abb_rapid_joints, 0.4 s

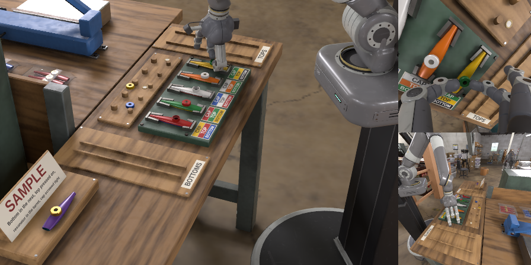R joints 5 36 -47 125 36 33 -4, 362 -354 26, 1 -16 -99, 1 -99 16, 18, tips 0 -22 156, 30 95 176, 0 20 160, -30 94 177. Torso joints 793. Base. Camera 789 1213 976, -19 -78 -60, -97 23 1
MoveAbsJ [5.4,36.4,-46.8,124.9,36.5,32.7,-3.5], vmax, fine, tool0;
g_MoveTo 18.2;
Set_thumb [0.0,-21.8,156.5];
Set_index [30.3,95.1,175.9];
Set_middle [0.0,19.8,160.0];
Set_ring [-30.3,94.3,176.7];
Set_torso [792.8];
Set_base [0.0,0.0,0.0];

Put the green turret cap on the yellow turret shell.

MoveAbsJ [-5.5,51.5,-61.8,118.2,38.0,53.4,40.1], vmax, fine, tool0;
g_MoveTo 3.0;
Set_thumb [0.0,-17.0,155.3];
Set_index [30.3,95.0,176.0];
Set_middle [0.0,8.8,155.3];
Set_ring [-30.3,94.2,176.8];
